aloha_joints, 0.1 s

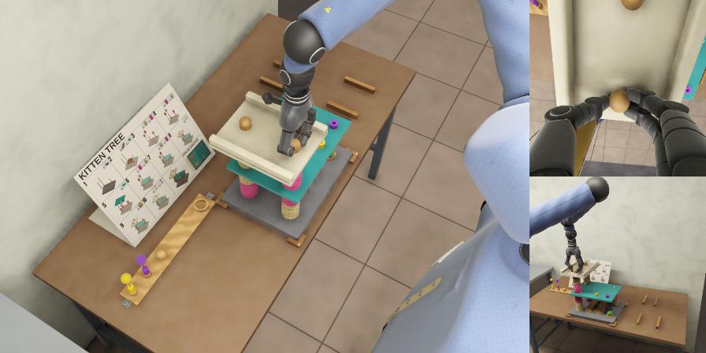R joints 123 40 -130 125 -62 11 -114, 628 -225 375, -1 0 -100, 22 -98 0, 21, tips 0 -23 176, 15 22 177, -15 20 177. Torso joints 794. Base. Camera 112 474 1501, 37 -42 -83, -76 -65 -1
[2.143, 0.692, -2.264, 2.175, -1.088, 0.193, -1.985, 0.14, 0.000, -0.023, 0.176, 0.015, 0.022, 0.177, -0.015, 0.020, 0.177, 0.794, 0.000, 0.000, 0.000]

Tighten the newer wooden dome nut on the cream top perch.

[2.133, 0.696, -2.240, 2.173, -1.114, 0.193, -1.574, 0.04, 0.000, -0.009, 0.171, 0.015, 0.011, 0.173, -0.015, 0.014, 0.174, 0.792, 0.000, 0.000, 0.000]
